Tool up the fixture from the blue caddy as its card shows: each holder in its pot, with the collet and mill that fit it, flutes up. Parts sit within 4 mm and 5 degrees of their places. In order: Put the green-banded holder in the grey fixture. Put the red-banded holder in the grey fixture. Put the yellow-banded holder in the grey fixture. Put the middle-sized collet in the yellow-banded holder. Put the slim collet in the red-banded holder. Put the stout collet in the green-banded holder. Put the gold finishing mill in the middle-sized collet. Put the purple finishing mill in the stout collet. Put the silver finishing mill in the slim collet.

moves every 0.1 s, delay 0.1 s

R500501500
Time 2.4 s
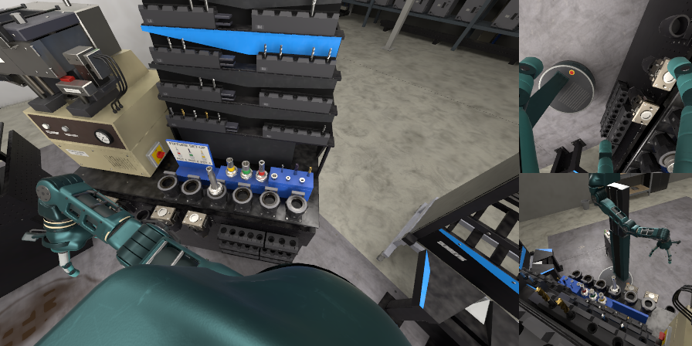C552 R371650296494600502537500593148t500416653i573542653m427542653e438604279 E534552

B500500503
B500500510
B500500521
R500501499 B500500532
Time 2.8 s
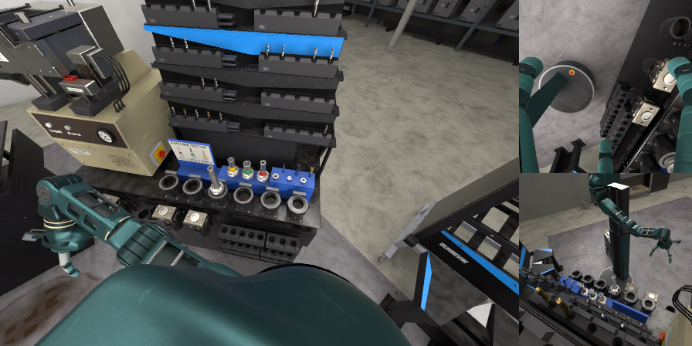C552 R371650296494600502537500593148t500416653i573542653m427542653e439604280 E534552

B500500542
R499501498 B500500551
B500500559
B500500567
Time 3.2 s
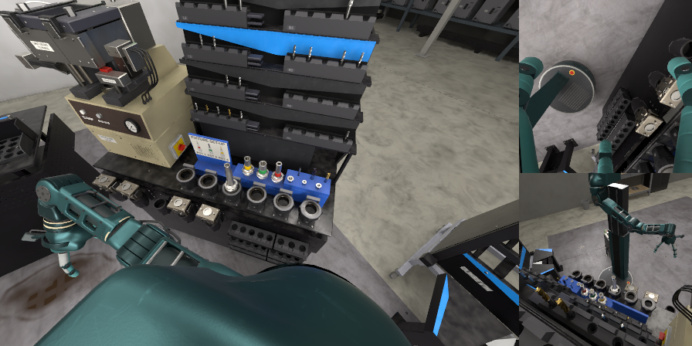C552 R371650295494600502537500593148t500416653i573542653m427542653e439604280 E534552

B500500573
B500500578
R500501499 B500500581
B500500583
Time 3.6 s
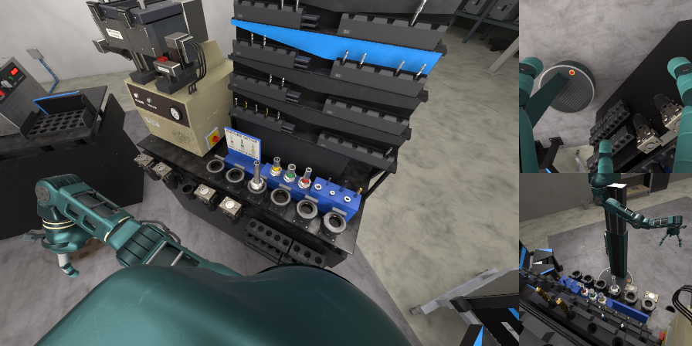C552 R371650295494600502537500593148t500416653i573542653m427542653e440604281 E534552

B500500585
B500500584
B500500582
B500500579
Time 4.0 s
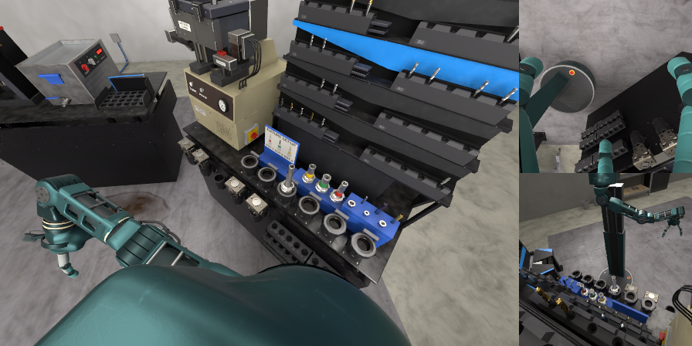C552 R371650295494600502537500593148t500416653i573542653m427542653e440604281 E534552

B500500574
B500500568
B500500560
B500500553
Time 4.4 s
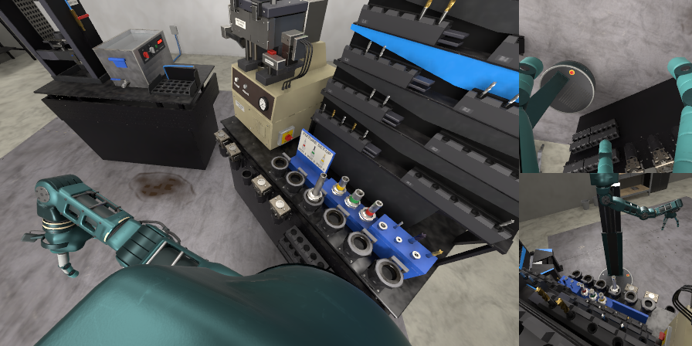C552 R371650295494600503537500593148t500416653i573542653m427542653e440604280 E534552

R501501501 B500500544
B500500534
B500500523
R501501501 B500500512
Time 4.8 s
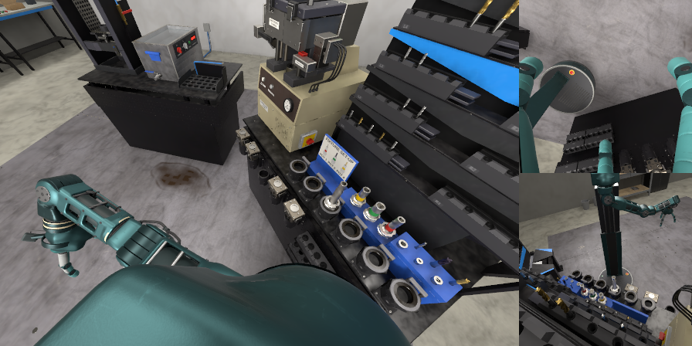C552 R371650295494600503537500593148t500416653i573542653m427542653e439604280 E534552

B502500508
R501500501 B507500516
B515500533
R500501501 B522501550
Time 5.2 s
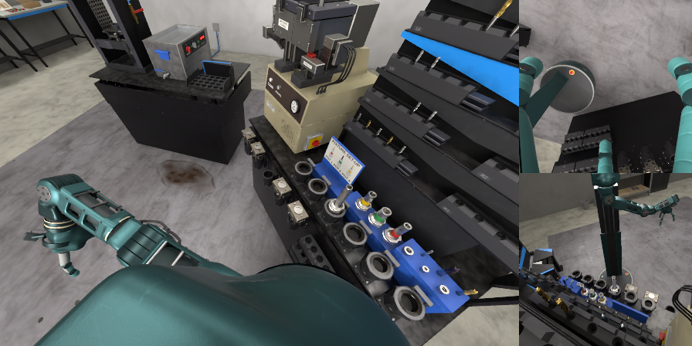C552 R372650296494600503537500593148t500416653i573542653m427542653e439605280 E534552

R500501501 B528502563
B530502569
B531502568
B528502562
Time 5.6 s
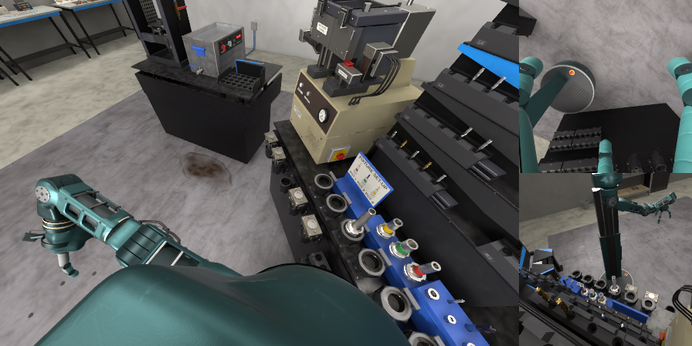C552 R371650295494600502537500593148t500416653i573542653m427542653e438604279 E534552

B524501553
B517501538
R500501499 B509500521
R500501499
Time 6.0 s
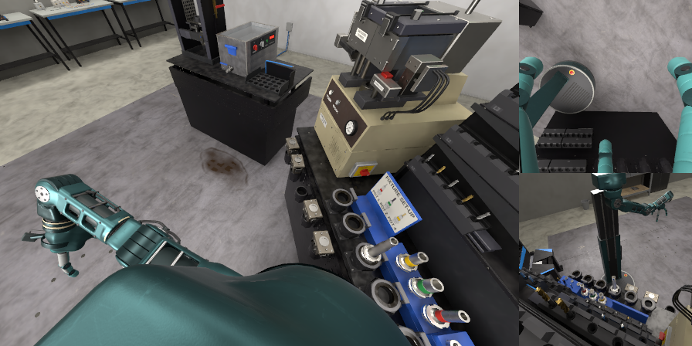C552 R371650295494600502537500593148t500416653i573542653m427542653e438604279 E534552

R500501499
R500501499
hold
hold
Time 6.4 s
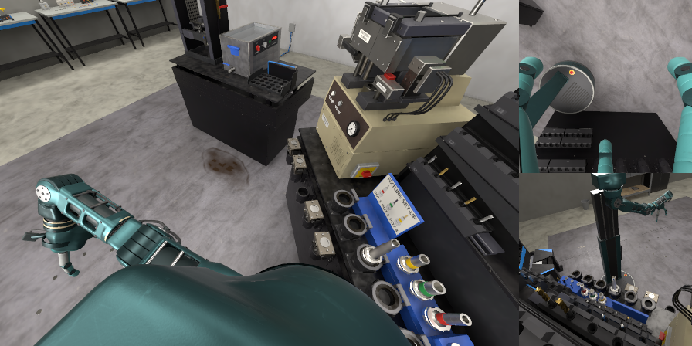C552 R372650296494600503537500593148t500416653i573542653m427542653e439604280 E534552

E497500
E482500
E455500
E421500
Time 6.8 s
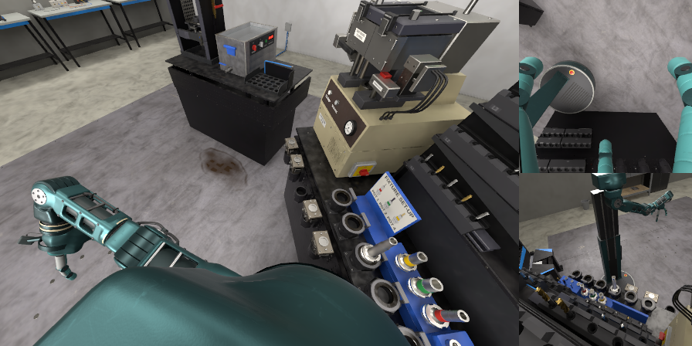C552 R369650291494600502534500594148t500416653i573542653m427542653e437604277 E532552

E389500
E364500
E349500
E347500
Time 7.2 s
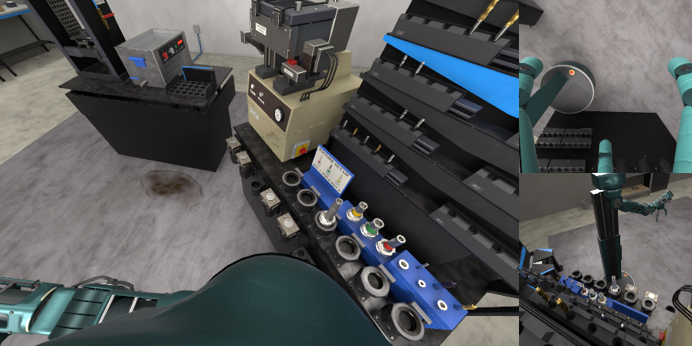C552 R357650229494600499489500599148t500416653i573542653m427542653e423604246 E506552

E357500
E379500
E411500
E447500
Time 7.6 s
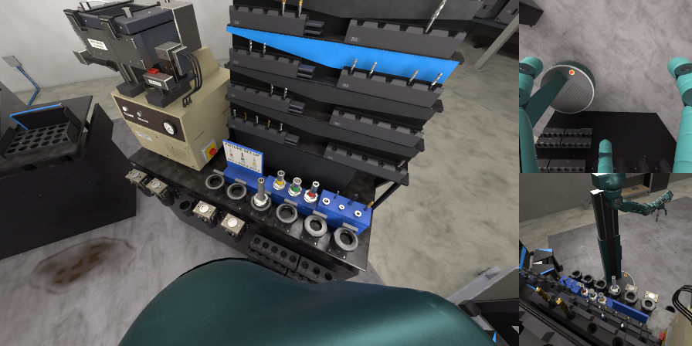C552 R382650152495600496436500577148t500416653i573542653m427542653e428604203 E472552

hold
hold
hold
hold
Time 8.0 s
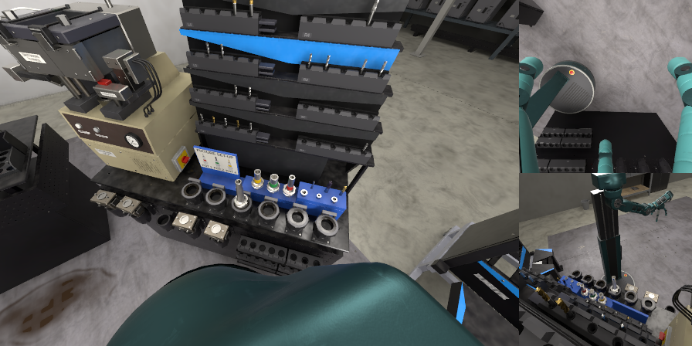C552 R394650137496600495426500568148t500416653i573542653m427542653e433604194 E465552

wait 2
R499501505499500500500t500503500i497498500m503498500
R498502512497501501500t500509500i493496500m507496500
R497503524495502503500t500512500i490494500m510494500
R496504535492502504500t500510500i491495500m509495500
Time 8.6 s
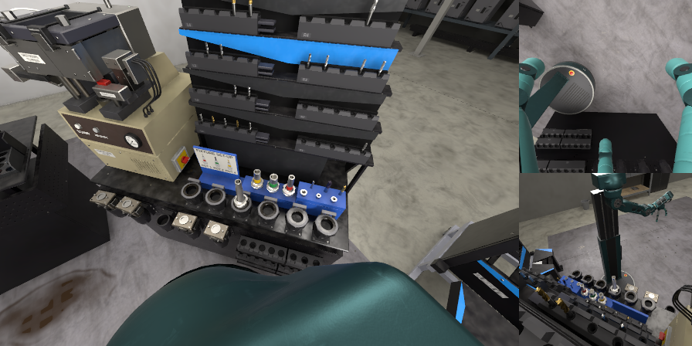C552 R393650139495600494427501568144t500419653i569540653m431540653e433607196 E465552

R495505546489503507500t500508500i491495500m509495500
R495506554487504511500t500505500i491495500m509495500
R496505559487505513500t500505500i491495500m509495500
R498504559488506515500t500506500i491495500m509495500
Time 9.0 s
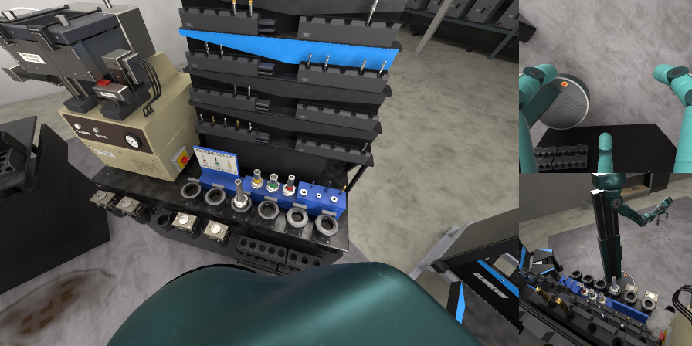C552 R391651156484597479429503571118t500432653i558533653m442533653e439625212 E465552

R500503558489507515500t500507500i491495500m509495500
R502503558491508515500t500508500i490494500m510494500
R502502558493509515500t500508500i490494500m510494500
R503501557495510514500t500508500i496498500m504498500
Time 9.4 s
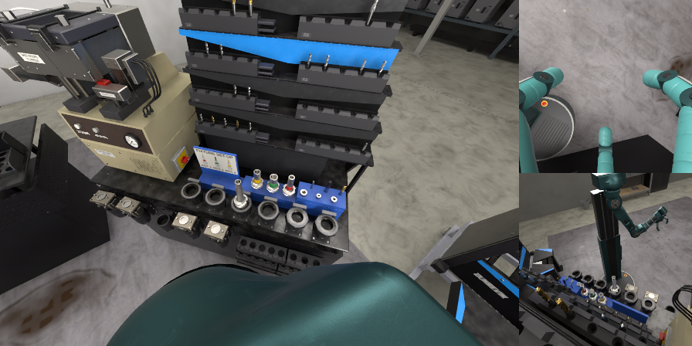C552 R390652180462586467436501577096t500439653i547527653m453527653e453640230 E465552

R504501557496511513500t500508500i496498500m504498500
R506501557498512512500t500508500
R507501556499513511500t500500499
R507500556501514509500t500507499i488493498m512493498
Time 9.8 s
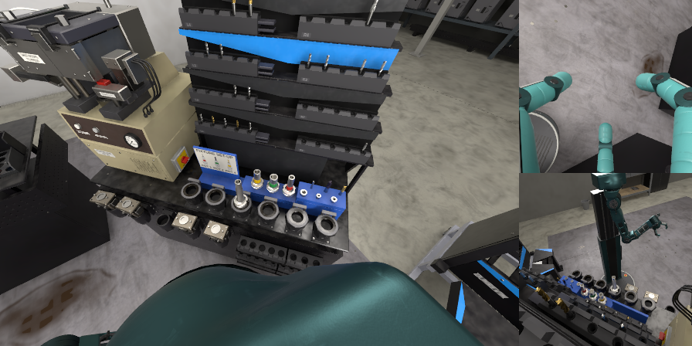C552 R392651204441575469449495586081t500449653i541524653m459524653e469648241 E465552

R508500556502515507500t500502500i499499500m501499500
R509501556502516506500t500507500i493496499m506496499
R510502555503516505500t500501500i505503500m495503500
R510501555504516504500i504502500m496502500
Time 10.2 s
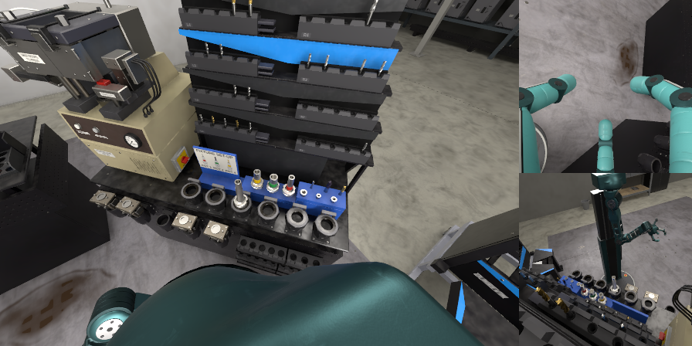C552 R395650228428567483468490594069t500454652i536521652m464521652e483650244 E465552

R511501555504517503500t500499500
R512501555503518502500
R513500555504518501500
R514499555504518501500
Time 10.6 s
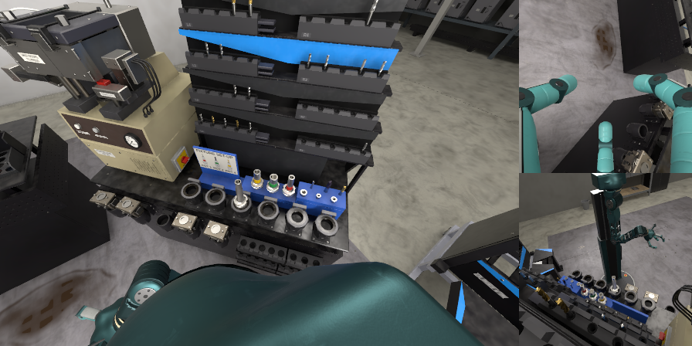C552 R400650251423564503491485598074t500454652i539523652m461523652e490650243 E465552

R516499554504518501500
R517499554504518500500
R517498554504518499500
R518497554504518499500
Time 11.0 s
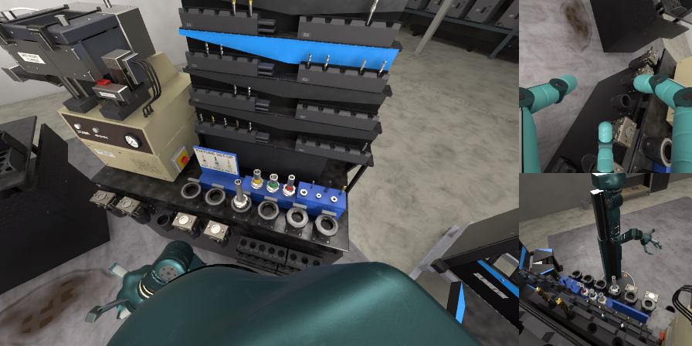C552 R407649274425562525515480597075t500454652i539523652m461523652e492650242 E465552

R519497553505519500500
R521496553505519500500
R522495552505518500500
R523494551505518499500
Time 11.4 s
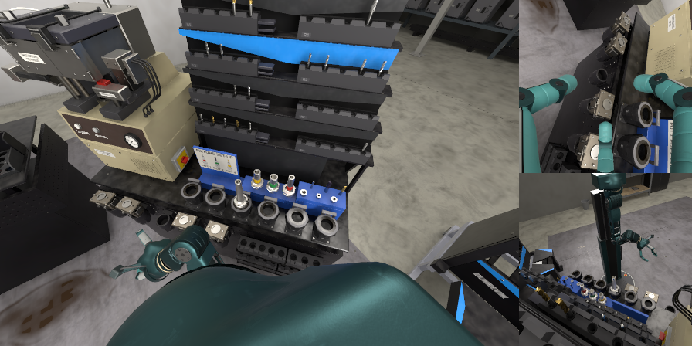C552 R416646299436559549542474587075t500454652i539523652m461523652e489650245 E465552

R524494550506518499500
R524494550506518499500
R525493550506517500500
R525493548506517500500
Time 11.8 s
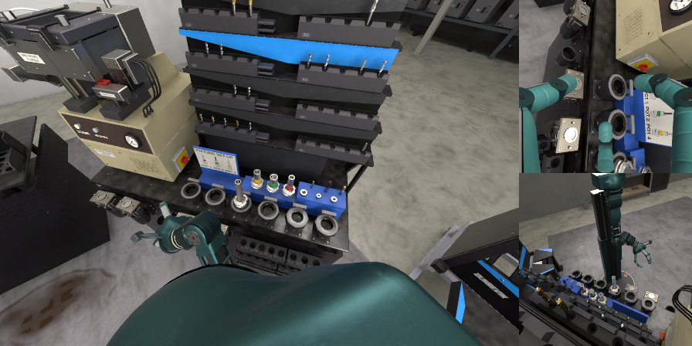C552 R426644317449556565559468574075t500454652i539523652m461523652e488650249 E465552

R524493544505516499500
R522494539504514499500
R517495531504510500500
R513496523503507500500
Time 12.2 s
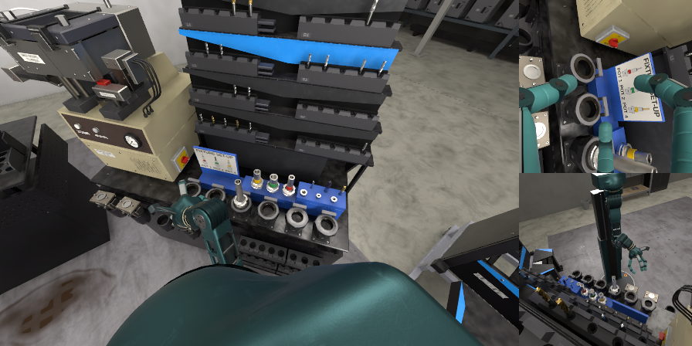C552 R436640336465551578573463557075t500454652i539523652m461523652e486649256 E465552

R508498514502505500500
R505499508501503500500
R502500504
R501501501500501500500
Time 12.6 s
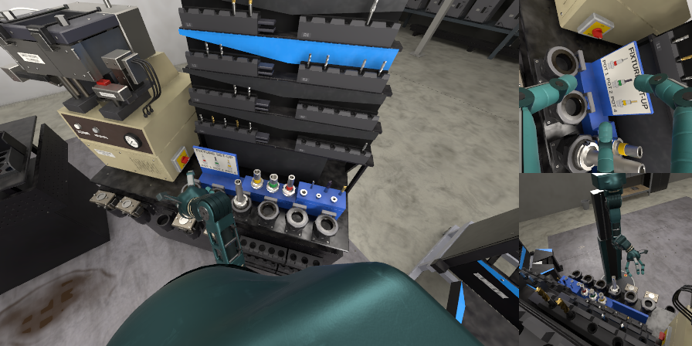C552 R440639344471549582578462550075t500454652i539523652m461523652e486649259 E465552

R500502500
hold
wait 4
R500502500
hold
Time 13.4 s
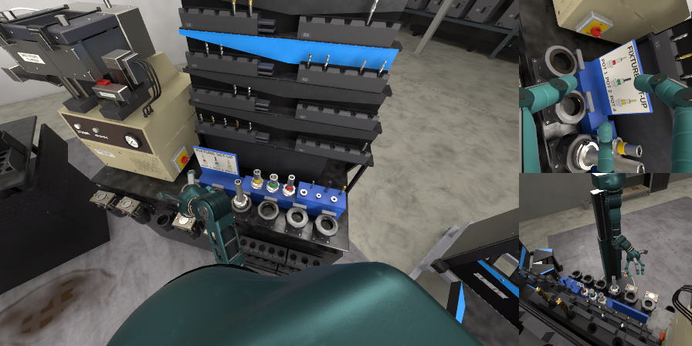C552 R440639344472549583578462549075t500454652i539523652m461523652e486649259 E465552

hold
hold
R500499503502498497500t500505500i495497500m505497500
R501497508505495493500t500511500i490494500m510494500
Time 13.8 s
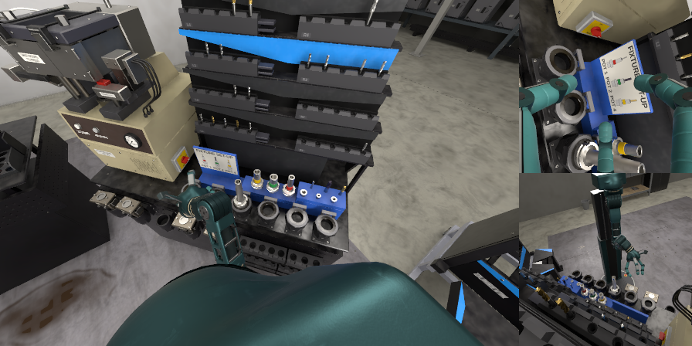C552 R441639344472548583577460550073t500455652i539522652m461522652e486649259 E465552

R503495516510491487500t500504499i495497499m505497499
R505492523515487482500t500513497i484491495m516491495
R507488530520483476500t500503500i498499500m502499500
R509485536523480471500i499499501m501499501
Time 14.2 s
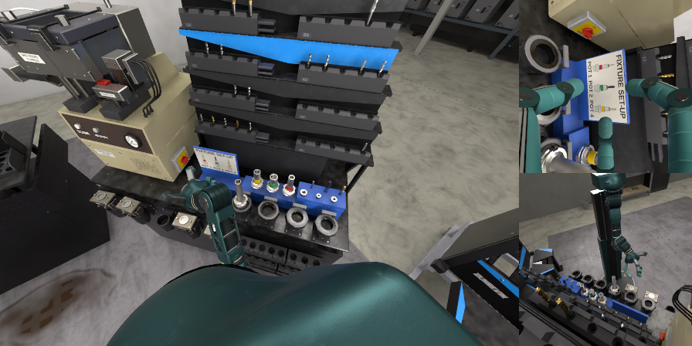C552 R442636351468541586560438551049t500466651i527516650m472516650e485648264 E465552

R510484537524478469500t500503500i496498500m504498500
R512483536523477468500t500514496i483490494m517490494
R516484533521476468500t500502500i497498500m503498500
R520485530520475467500t500495502i506504503m494504503
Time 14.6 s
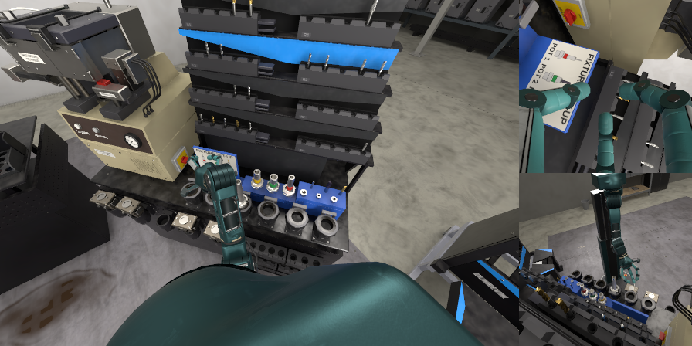C552 R446628366456529585510407536030t500474650i519511649m481511649e483643276 E465552

R526487525518475467500
R531490521516474466500i507504502m493504502
R538495516513474465500
R544500511510473465500
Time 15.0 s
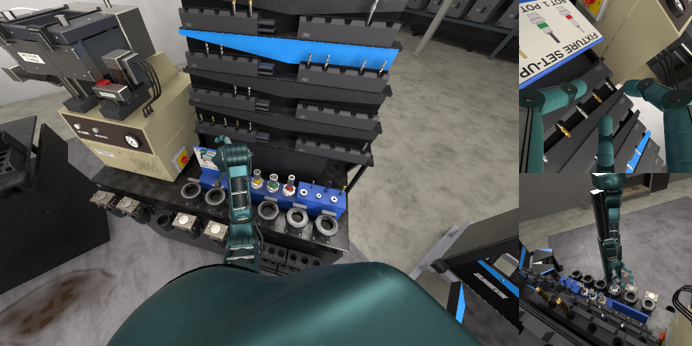C552 R460623377439536571451413503050t500466653i529517653m471517653e488635291 E465552

R549507504507472465500
R552512499505472464500
R552518495503472464500
R551522492501472465500
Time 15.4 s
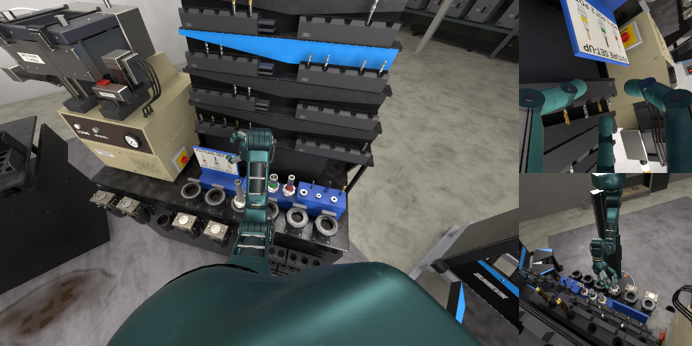C552 R478627377439559552422442474051t500466653i529517653m471517653e495631297 E465552

R547527491498471465500
R544530491497470465500
R540531493496469466500
R536532495494469468500
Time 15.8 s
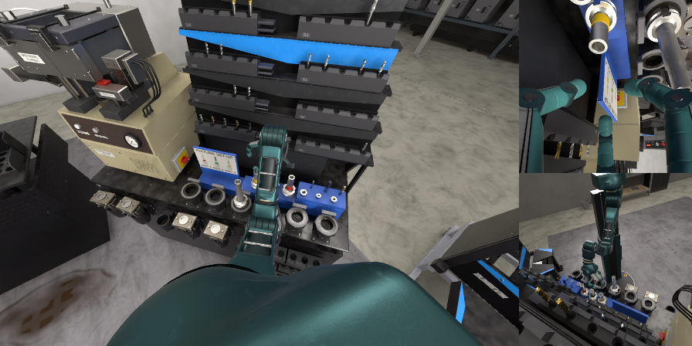C552 R498639373458587527422481441051t500466653i529517653m471517653e500629298 E465552

R531529498493471471500
R526525500493473474500
R520519500494478480500
R514514500495483485500
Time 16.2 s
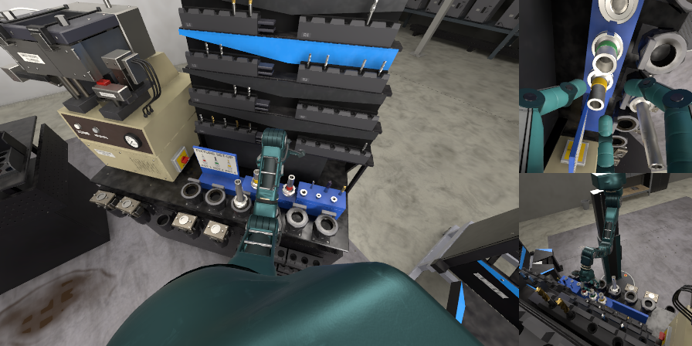C552 R511650372488599506449499414051t500466653i529517653m471517653e500629298 E465552

R509510500496489491500
R505506501497493495500
R503503500499497497500
hold
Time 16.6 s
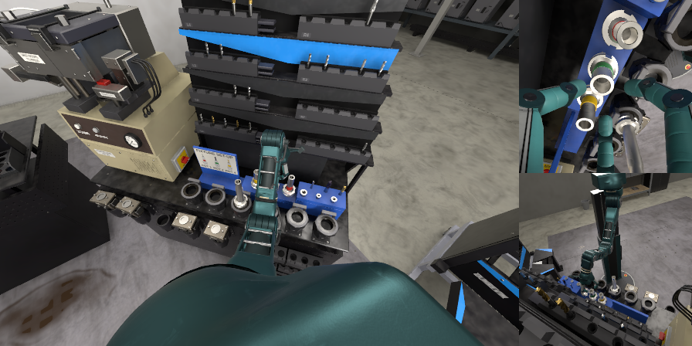C552 R515653372500600500462500408051t500466653i529517653m471517653e500629299 E465552

R499502500500500500500
R499501500
R499501500
R499505501
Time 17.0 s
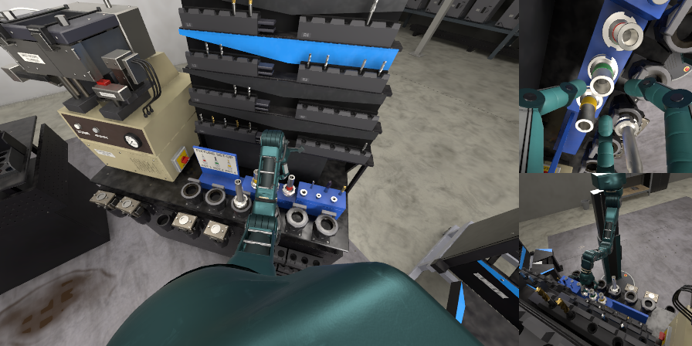C552 R515653372500600500462500407051t500466653i529517653m471517653e500629299 E465552

R498511502
R498520503
R498527503
R498532502
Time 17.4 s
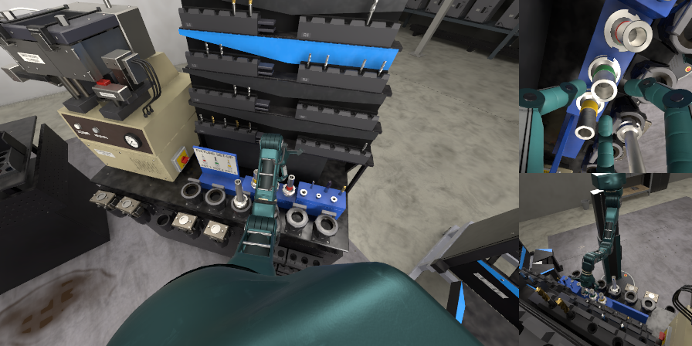C552 R515660373500600500462500408051t500466653i529517653m471517653e499630297 E465552

R499534501t500501500i499499500m501499500
R500530500t500504499i494497498m506497498
R500524500t500502500i497499500m503499500
R500516500t500505500i496497500m504497500
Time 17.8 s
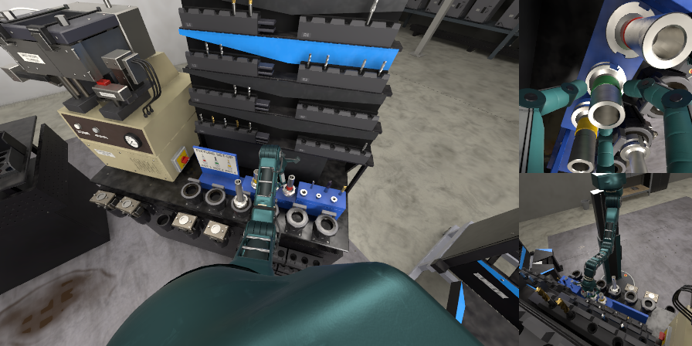C552 R514672373500600499462500408044t500468652i526515652m474515652e498633294 E465552

R500510500i497498501m503498501
R500505500t500505500i496498500m504498500
Rt500505500i495497500m505497500
Rt500505500i495497500m505497500
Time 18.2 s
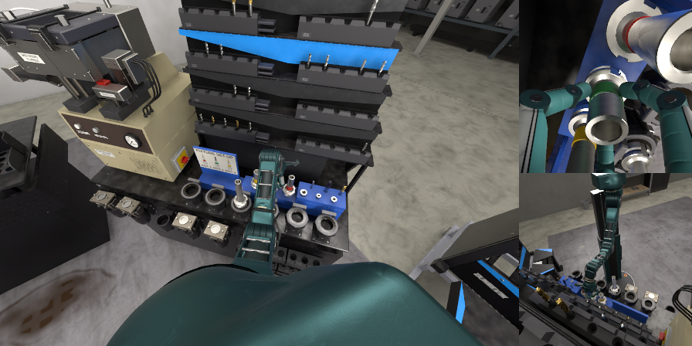C552 R514675373500600500462500407037t500473652i523513653m477513653e498633294 E465552

Rt500505500i500500499
Rt500505498i493496497m507496497
Rt500515493i480489489m519489489
Rt500519491i474485486m525486485
hold
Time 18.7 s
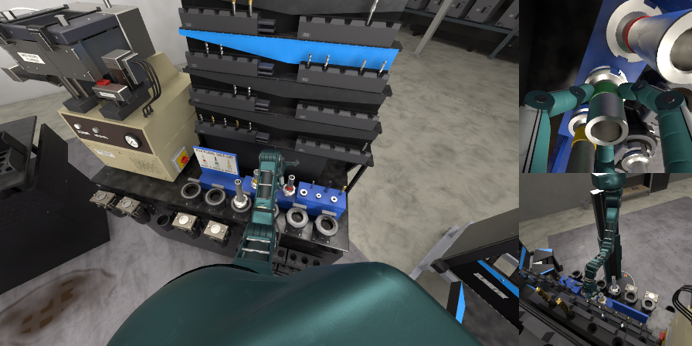C552 R514675373500600500462500408031t500477652i521512652m480512652e498633293 E465552

R500499500
R500495500i476486487
R500489500
R500478500t500520490i473485484m526485484
R499467500t500522488i470483481m529484481
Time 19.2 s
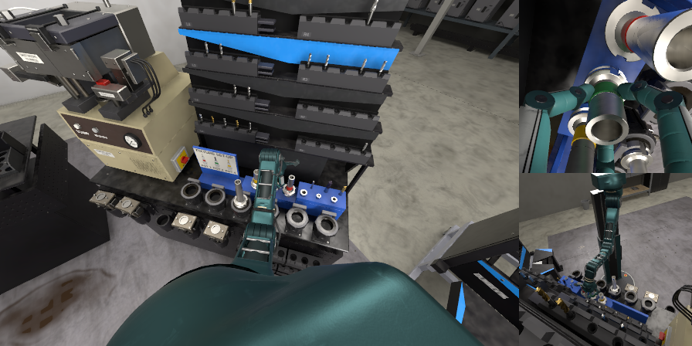C552 R514673372500600499462499408031t500477652i521512652m480512652e498633293 E465552

R496455494t500525487i467481478m532482478
R491450489
R483448484
R477450482m532482478
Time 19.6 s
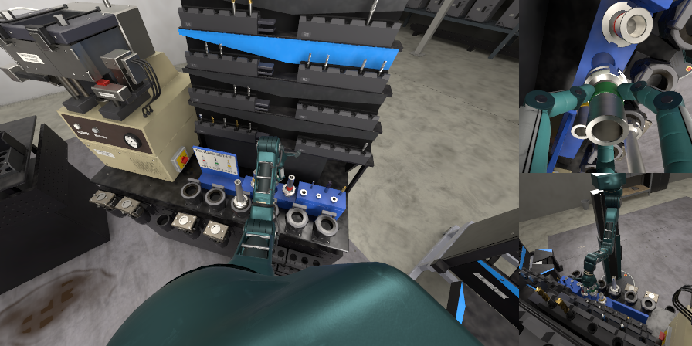C552 R512656370500600500462500407030t500477652i521512652m480512652e498631296 E465552

R470453484
R464459489
R456470499
R451480509
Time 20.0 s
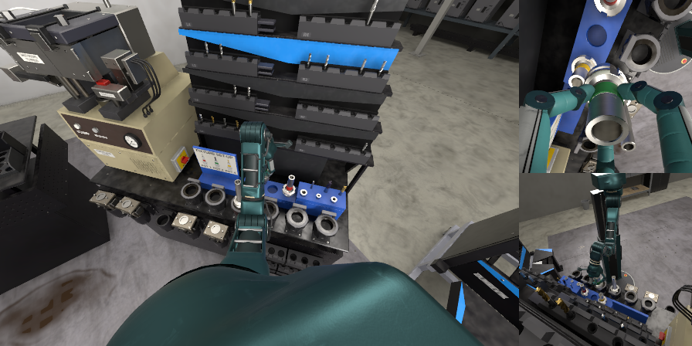C552 R499639365500600500462500408030t500477652i521512652m480512652e493628300 E465552

R447492514
R445501513
R444509504
R446512495
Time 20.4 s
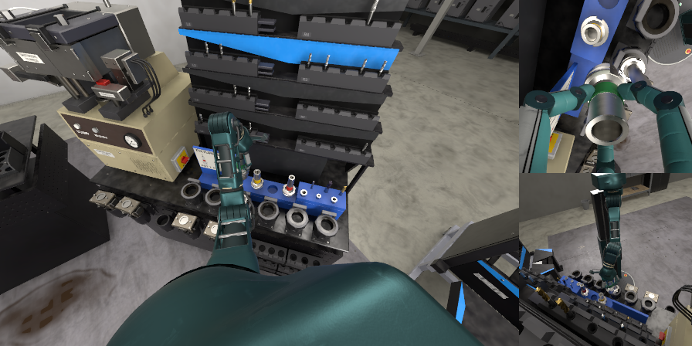C552 R477638370500600499462500408030t500477652i521512652m480512652e481623304 E465552

R448517486
R452521483
R459523484
R467524487
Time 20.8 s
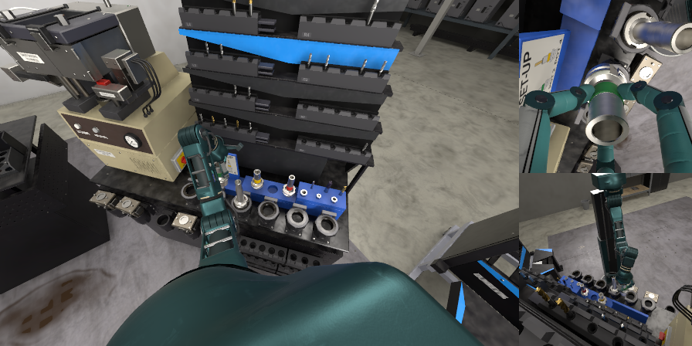C552 R454648365501600500462500408030t500477652i521512652m480512652e469626297 E465552

R477522491
R486519493
R494512496
R498507497
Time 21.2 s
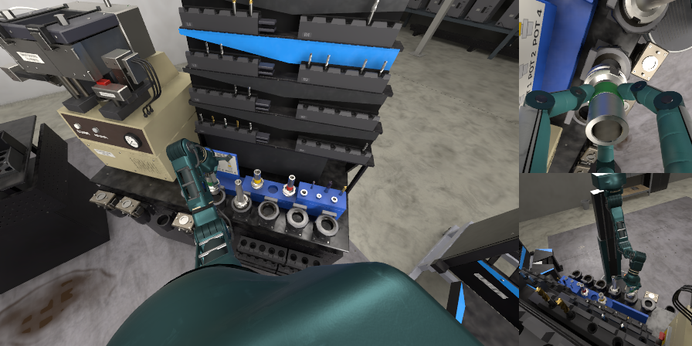C552 R447657362501600500462500408030t500477652i521512652m480512652e466629293 E465552

hold
R501498499t500524487i467482478m532483478
Ri467482478m532483478
Ri467482478m532483478
R500497499i467482478m532483478
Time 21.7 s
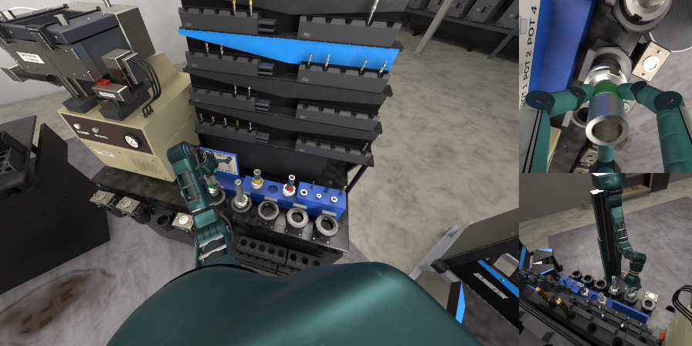C552 R447659362500600500462500408030t500477652i521512652m480512652e466630292 E465552

Ri467482478m532483478
R500498498i467482478m532483478
R500501496i467482478m533483478
R500505494i467482478m533483478
R500508494i467482478m533483478
R500508496i467482478m533483478
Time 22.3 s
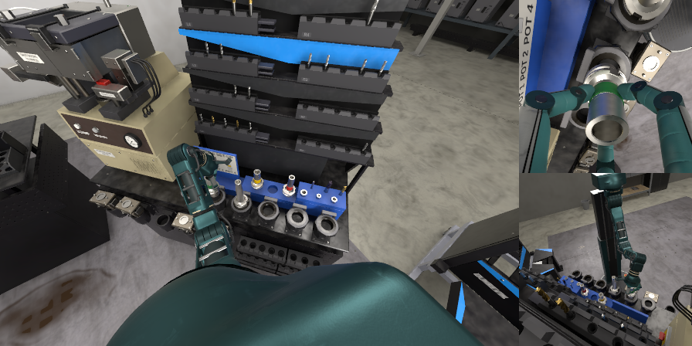C552 R447660361500600500462500407030t500477652i521512652m480512652e467631291 E465552

R500507498i467482478m533483478
R500505499i467482478m533483478
R500503499i467482478m533483478
R501502499i467482478m533483478
